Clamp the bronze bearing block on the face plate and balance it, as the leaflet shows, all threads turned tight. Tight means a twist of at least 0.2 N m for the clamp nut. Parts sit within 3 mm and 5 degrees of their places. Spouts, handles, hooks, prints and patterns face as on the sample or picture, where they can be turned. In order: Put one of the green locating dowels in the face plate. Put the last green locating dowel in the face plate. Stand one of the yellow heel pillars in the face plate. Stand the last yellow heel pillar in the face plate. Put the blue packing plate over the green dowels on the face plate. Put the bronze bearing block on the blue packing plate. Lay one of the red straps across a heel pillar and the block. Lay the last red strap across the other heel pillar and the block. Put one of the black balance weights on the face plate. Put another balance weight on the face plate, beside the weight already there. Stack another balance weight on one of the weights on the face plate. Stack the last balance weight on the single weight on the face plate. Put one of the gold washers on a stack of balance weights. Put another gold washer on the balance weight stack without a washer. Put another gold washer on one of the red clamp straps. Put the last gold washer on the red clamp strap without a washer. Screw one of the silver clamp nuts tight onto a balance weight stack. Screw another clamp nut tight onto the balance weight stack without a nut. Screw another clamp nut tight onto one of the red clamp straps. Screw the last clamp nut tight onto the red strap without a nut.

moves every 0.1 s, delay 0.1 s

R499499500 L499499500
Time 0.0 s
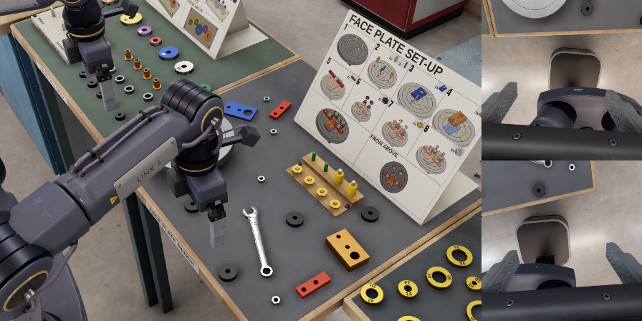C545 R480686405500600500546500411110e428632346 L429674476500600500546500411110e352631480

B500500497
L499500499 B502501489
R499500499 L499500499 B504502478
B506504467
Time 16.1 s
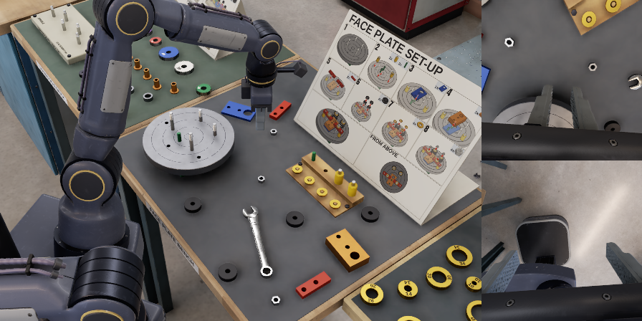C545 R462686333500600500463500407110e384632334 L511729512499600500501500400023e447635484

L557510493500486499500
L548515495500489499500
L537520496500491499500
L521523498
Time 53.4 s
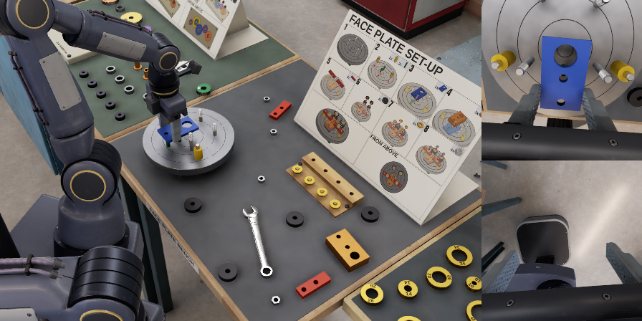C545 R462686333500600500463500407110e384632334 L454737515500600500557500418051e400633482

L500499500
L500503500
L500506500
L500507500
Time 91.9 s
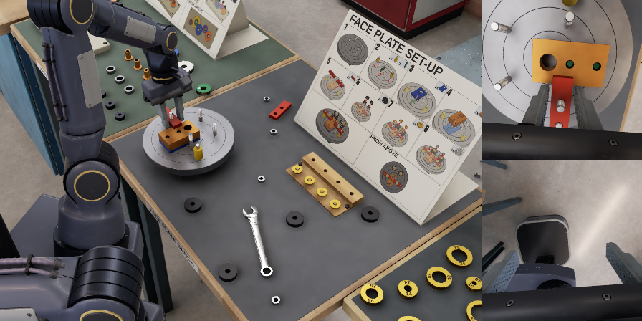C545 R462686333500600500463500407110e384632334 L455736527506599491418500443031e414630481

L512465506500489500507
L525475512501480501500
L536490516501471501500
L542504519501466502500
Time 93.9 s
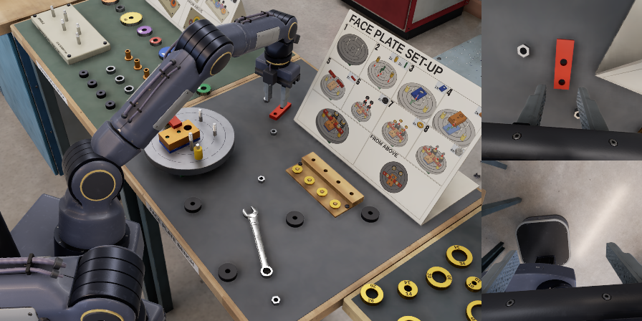C545 R462686334500600500463500407110e383632334 L521748556500600500580500439038e479663496

hold
L499506499
L500514499500499500500
L500521499
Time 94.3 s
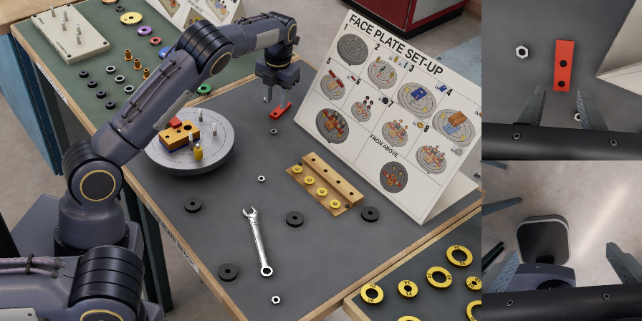C545 R462686333500600500463500407110e383632334 L521750556500600500580500439038e479664496

L500521500
L499517500
L499512500
L498505500
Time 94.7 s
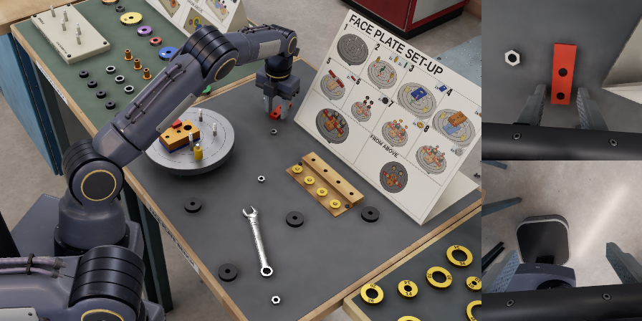C545 R462686334500600500463500407110e383632334 L521759556500600500580500440038e481668497

hold
L499499499
L499498499500500500461
hold
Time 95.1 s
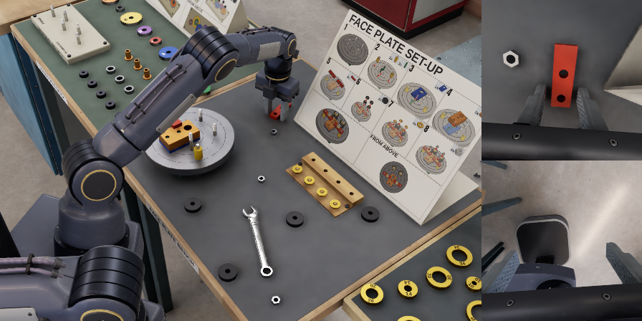C545 R462686334500600500463500407110e383632334 L521760556500600500580500440038e481668497

hold
L499499500
hold
hold
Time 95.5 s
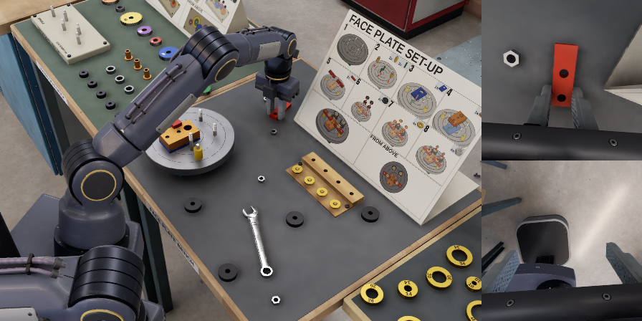C545 R462686333500600500463500407110e383632334 L521759556500600500580500440024e481668497

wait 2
L499489499
L497477497500498500500
L490464490501493500500
L481458481501488500500
L473460472500482500500
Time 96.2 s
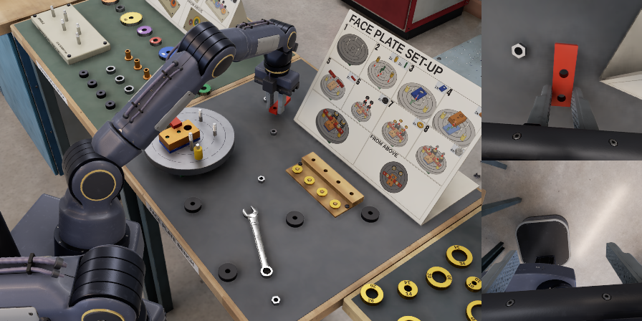C545 R462686334500600500463500407110e383632334 L520752555500600500582500443024e479663495

L467468466500477500500
L464475462500475500500
L462476461500474500500
L462477461499474500500
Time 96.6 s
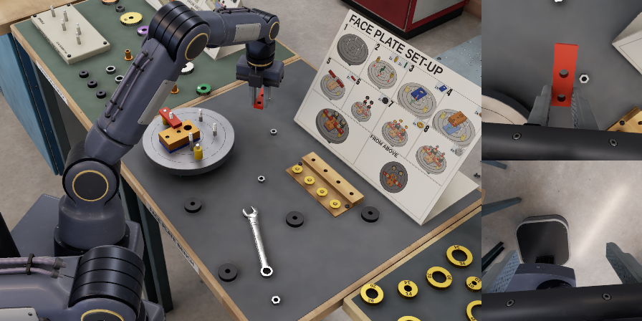C545 R462686333500600500463500407110e383632334 L507738542500600501596500471024e466645484

L461476460499474500500
L462478460499474501500
L463480462499475501500e409491530
L463479462499475501500e408505536
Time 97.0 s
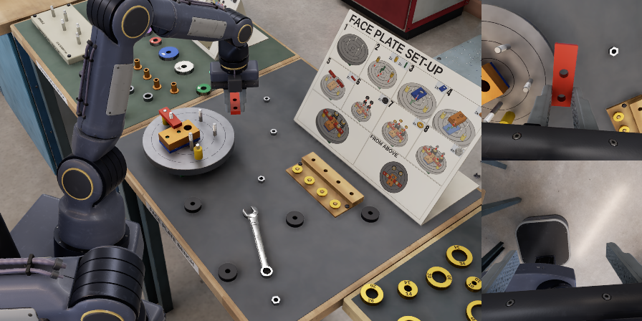C545 R462686333500600500463500407110e384632334 L490728523500600500599500513024e429632485

L463476464500474500500
L466483466501476500500
L470492469501479500500
L478505478500485501500
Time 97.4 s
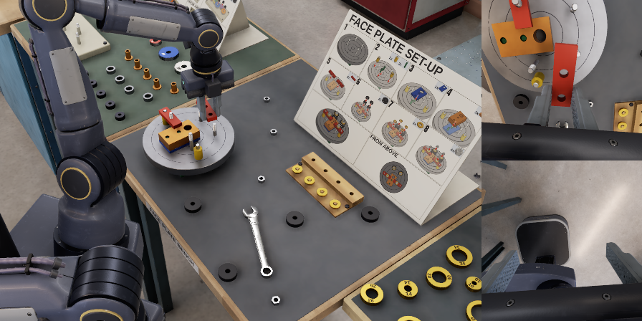C545 R462686334500600500463500407110e384632334 L477721510501600500590500543024e405636492

L487516487500491501500
L493521493500495500500
L497520497
L499511499500499500500
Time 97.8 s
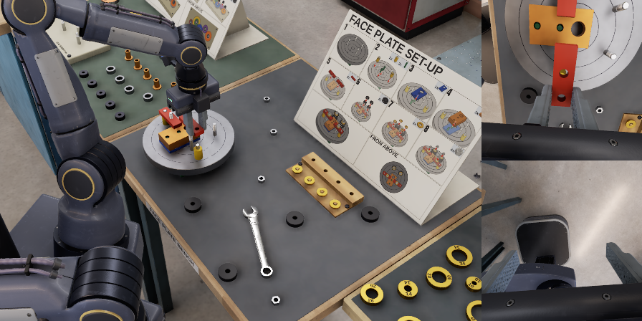C545 R462686333500600500463500407110e384632334 L470727503500600500583500556024e401636491

L499504500
hold
hold
L499502500
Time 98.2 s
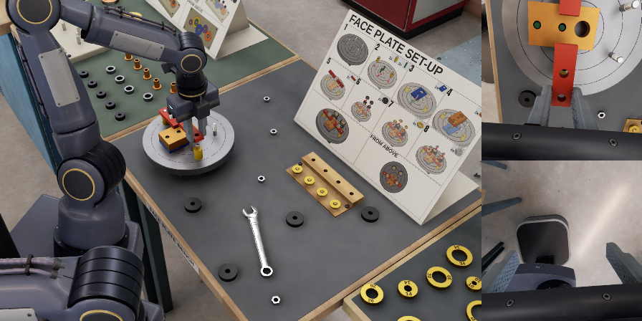C545 R462686333500600500463500407110e384632334 L470730503500600500582500557024e402636491

L499506501500501500500
L499508501
L499508500
L499505499
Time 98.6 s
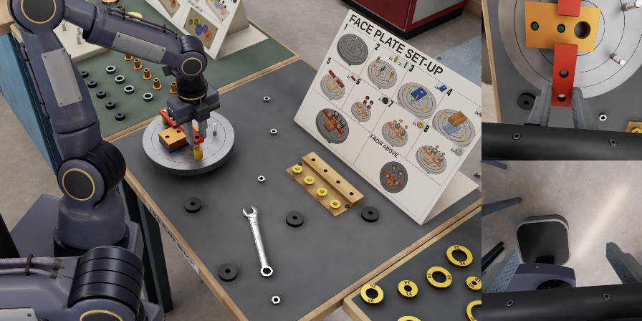C545 R462686333500600500463500407110e384632334 L470733504500600500583500556024e403635490

hold
hold
hold
L499505501
L500511501
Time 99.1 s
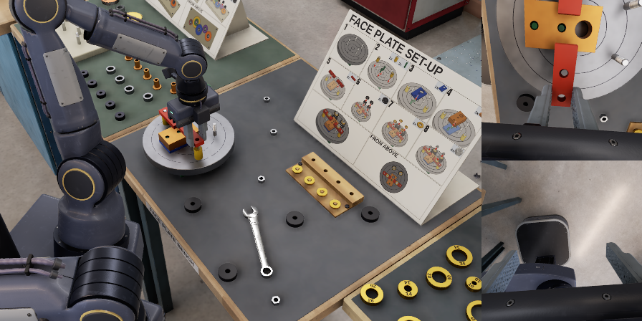C545 R462686333500600500463500407110e384632334 L470734504500600500583500556024e405635490

L500511500
L499508500
hold
hold
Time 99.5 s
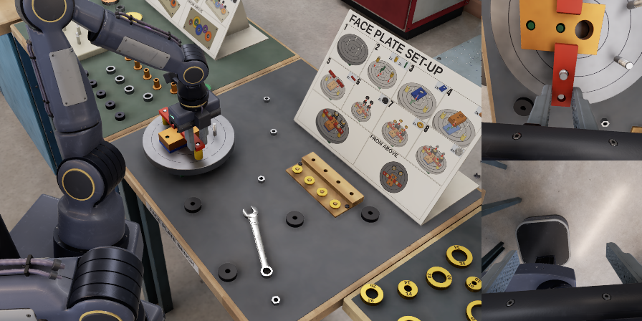C545 R462686333500600500463500407110e384632334 L471737504500600501583500556024e408634490

hold
L498502500
L498500501
L498499501
L498498501
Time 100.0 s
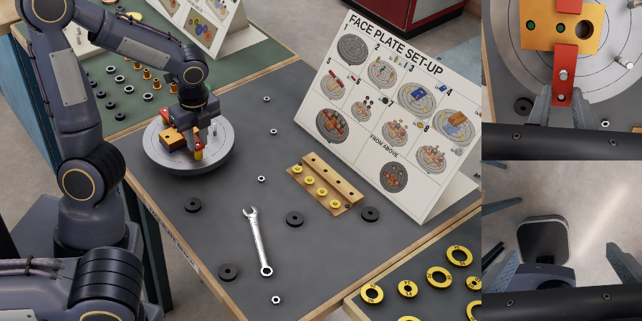C545 R462686333500600500463500407110e384632334 L471737504500600500583500556024e408634490

L498500501
L498503501
hold
L499501501
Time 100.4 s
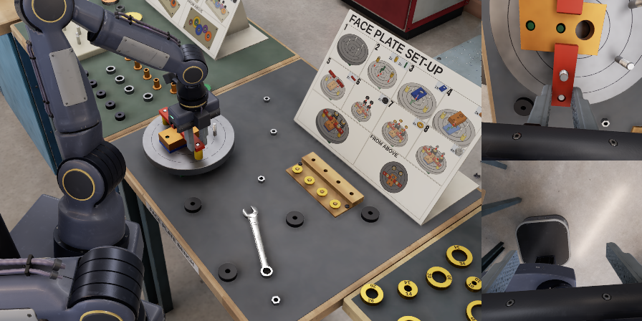C545 R462686333500600500463500407110e384632334 L471738504500600499583500556024e408634490

hold
hold
L499501501501500500510
L499501501501500500507
hold
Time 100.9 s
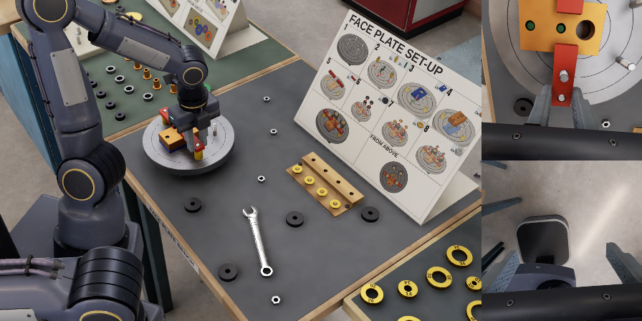C545 R462686333500600500463500407110e384632334 L470738504501600500583500556024e408634490

hold
hold
hold
L499499500
hold
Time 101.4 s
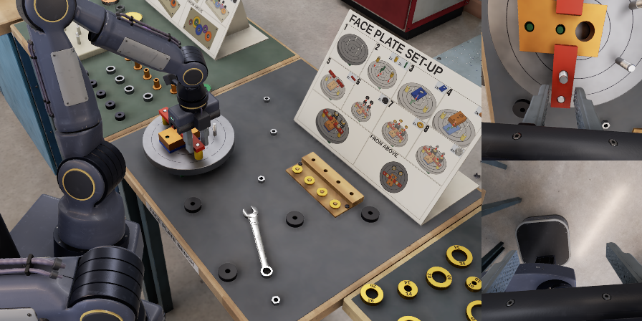C545 R462686333500600500463500407110e384632334 L470738504500600500583500556031e408634490

hold
L499489500e489504505
L500478499
L505469496500504500500
L512468491500508500524
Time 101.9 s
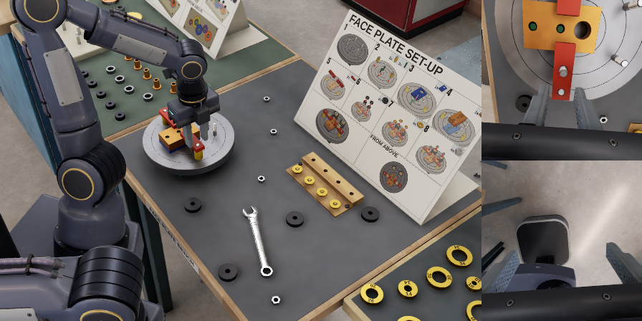C545 R462686333500600500463500407110e384632334 L471731503500600500584499555031e403636491

L524480482500515500500
L535495474500521500500
L542506470500526500500
L545512468499528500500
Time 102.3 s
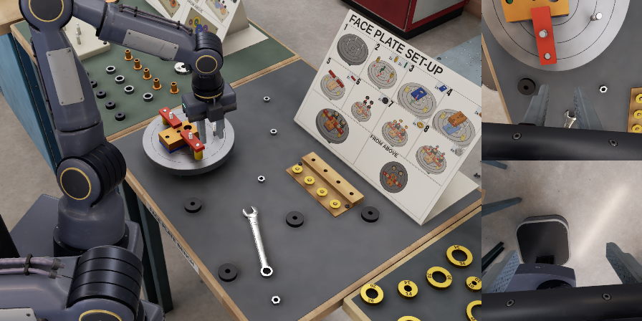C545 R462686333500600500463500407110e384632334 L482726495500600500594499534036e409635492

L545515467499528500500
L545515467500529500500
L545515467500529499500
L546515467500529499500
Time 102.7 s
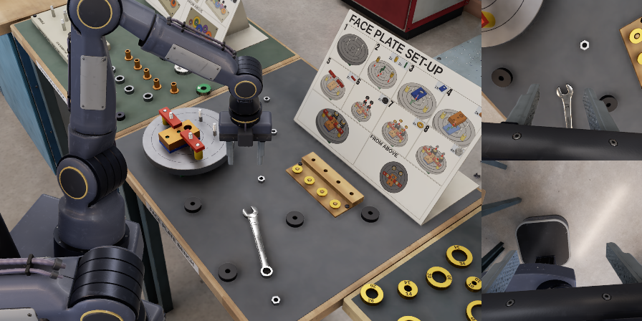C545 R462686333500600500463500407110e384632334 L501732481499600500600501493055e432632484

L545515468500528499500
L544516469500528499500
L536517474500523500500
L527519480499517500500
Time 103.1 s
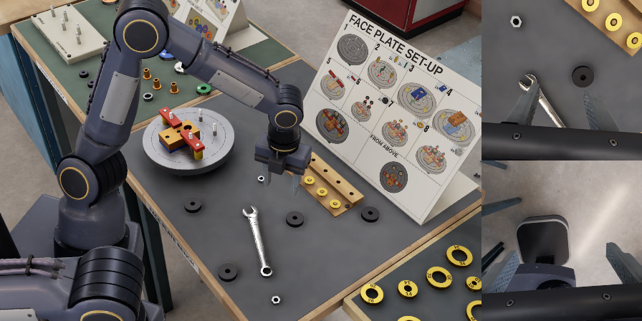C545 R462686333500600500463500407110e383632334 L520739468500600500589500454055e454635472

L517521488499511499500
L507520496500505499500
L501512499
hold
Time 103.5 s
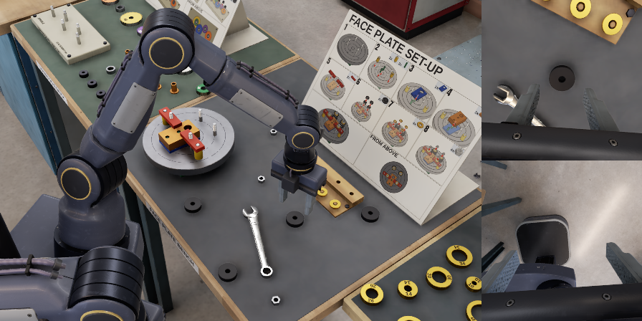C545 R462686333500600500463500407110e383632334 L527748463500600500581500442055e466640467

hold
L499499500
L499501500
L499507500
L499514501
